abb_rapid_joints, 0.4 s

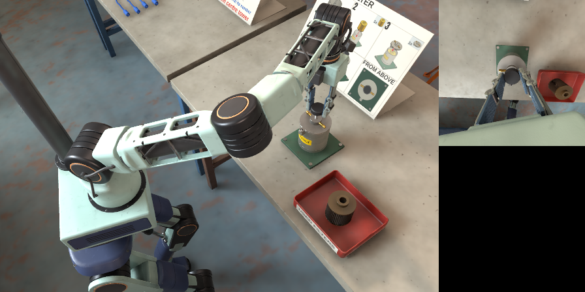R joints 31 68 82 76 -67 88 -172, 613 72 177, 0 0 -100, 58 -82 0, 38. Torso joints 352. Base. Camera 227 -572 995, 8 59 -80, 96 -27 -10
MoveAbsJ [31.0,67.8,81.5,76.1,-66.5,87.6,-172.4], vmax, fine, tool0;
g_MoveTo 37.7;
Set_torso [352.2];
Set_base [0.0,0.0,0.0];

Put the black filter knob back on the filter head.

MoveAbsJ [31.3,68.6,80.5,77.5,-67.0,85.9,-171.7], vmax, fine, tool0;
g_MoveTo 1.0;
